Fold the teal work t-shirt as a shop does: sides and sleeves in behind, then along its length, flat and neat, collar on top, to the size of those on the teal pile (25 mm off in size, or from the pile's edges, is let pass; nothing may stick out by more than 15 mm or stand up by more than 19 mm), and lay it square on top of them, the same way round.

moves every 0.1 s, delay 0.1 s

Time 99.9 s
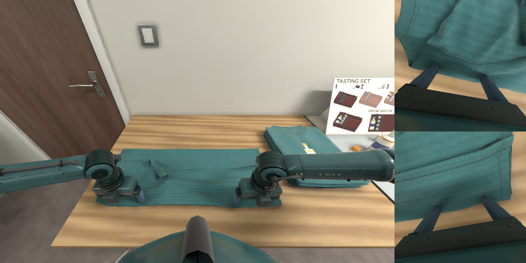C539 R546629305500600501600500500098e615549285 L437630306501600501600499500099e374552270 E500540

R500502480 L499503479
R500501480 L499503479
R501501480 L499503480
R501502480 L499503479
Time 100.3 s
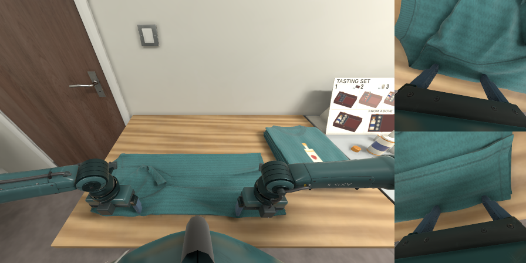C539 R547629297500600500600500500098e617550283 L437630297501600501600499500099e372552265 E500540

R500501481 L499503480
R500501484 L499503483
R501502488 L499503488
L499503493
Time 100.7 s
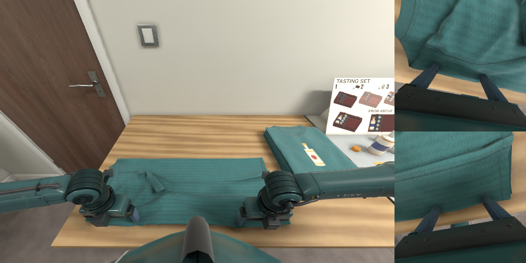C539 R546629291500600500600500500098e617551282 L437630291501600501600499500099e371552263 E500540

R500501497
hold
hold
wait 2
R501492499500500500497 L499494498499500501497
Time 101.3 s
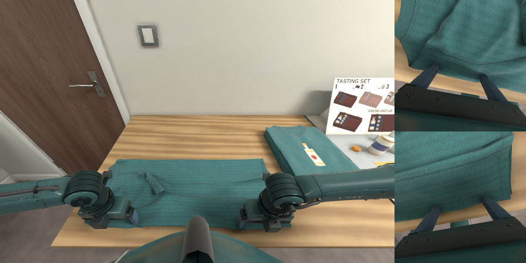C539 R546629290500600500600500500098e618551281 L437630291501600501600499500099e370552262 E500540

R501482500500500500490 L499484498499500501490
R500473501 L500474502
R500471502499500500497 L501470505500500500496
R498477502 L504476510
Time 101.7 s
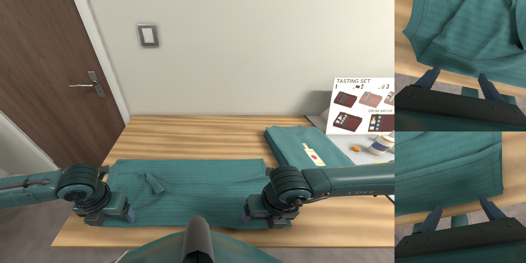C539 R547621290500600500600500500085e619548280 L437622291500600500600500500085e370550261 E500540

R497486502500500500495 L508485514500500500495e507496516
R495492502e495493508 L514491521e512498526
R493494502500500500495 L519492527500500500495
R491494502 L524492532
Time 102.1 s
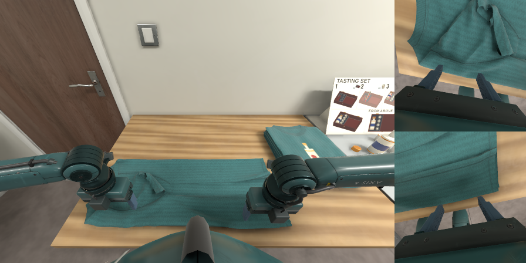C539 R545614291500600500600500500075e618543282 L442615300500600500600500501075e374548270 E500540

R490495502500500500496 L528493534500500500496
R489496502 L532494536
R488496502500500500495 L534495537500500500495
R488497502 L535496537
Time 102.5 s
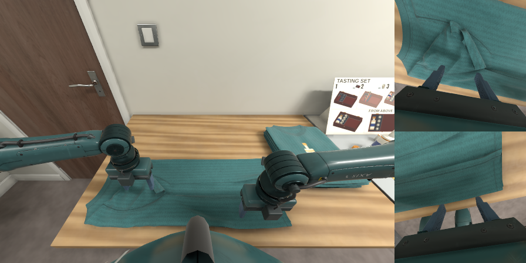C539 R541612291500600500600500500067e615543286 L454613313500600500600500501067e382549283 E500540

R488498502500500500495 L536496535500500500495e536498533
R489499502 L536497533
R490499502500500500496 L535498529501500500496
R491499502 L534499524
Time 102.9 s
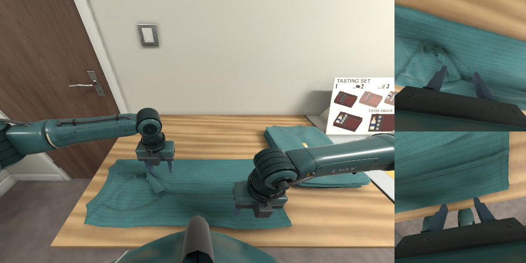C539 R535611292500600500600500500057e609543291 L471611329500600499600500501057e402549300 E500540

R492500502500500500496 L533500520501500499496
R492500502 L533500518
R492500502500499500496 L534500516500500500496
R493500502 L536500515
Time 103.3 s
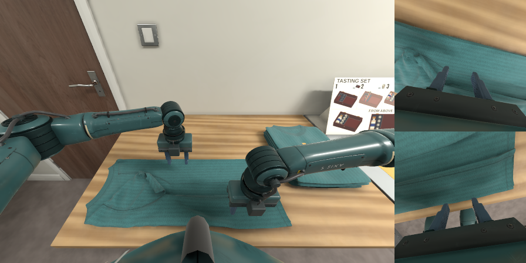C539 R532611293500600500600500500049e606543295 L485611337500600500600500501049e416550307 E500540

R493500502500500500496 L537501515501500500496e538498511
R493500502 L538501514
R493501502500500500496 L538501513501500500496
R493501502 L540501512
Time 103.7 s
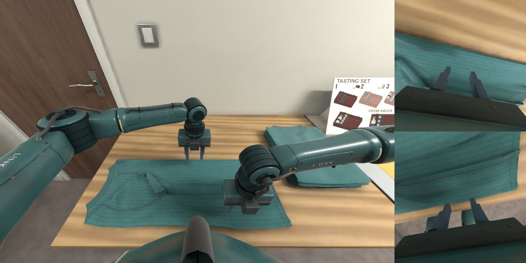C539 R529611294500600500600500500042e603543296 L499612342500600500600500501041e429550310 E500540

R493501502500500501496 L541502511500501499496
R494501502 L542502509
R494501502500500500500 L540503507
R495500501 L533503504
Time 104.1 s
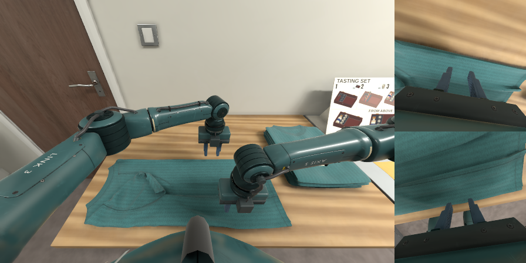C539 R526611295500600500600500500037e601544298 L517612347500600499600500500037e448551311 E500540

R497500501 L523502503
L512501502
R499500500500500500497 L504501501501499500497
hold
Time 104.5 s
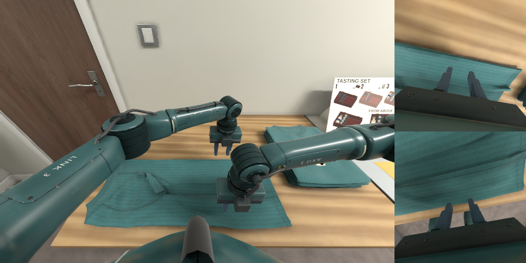C539 R525611295500600500600500500037e599544299 L525613348500600500600500500035e461551309 E500540

L499500500500500500500
hold
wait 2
B499497500
B499492500
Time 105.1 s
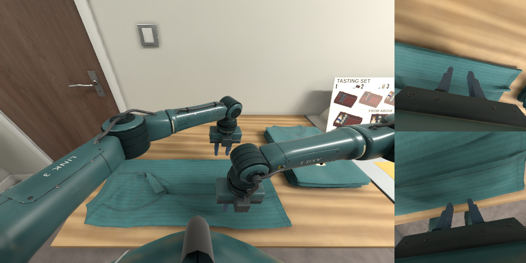C539 R525611295500600500600500500034e599544299 L525613348500600500600500500034e461551309 E500540

B500485500
B500479500
B500475500
B500471501
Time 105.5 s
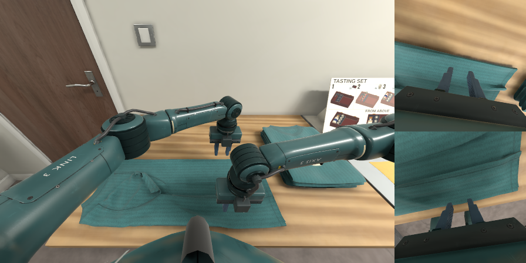C539 R525611295500600500600500500034e600544299 L525613348500600500600500500034e462551309 E500540

B500468501
B499465501
R501501500 B499464500
B499464500
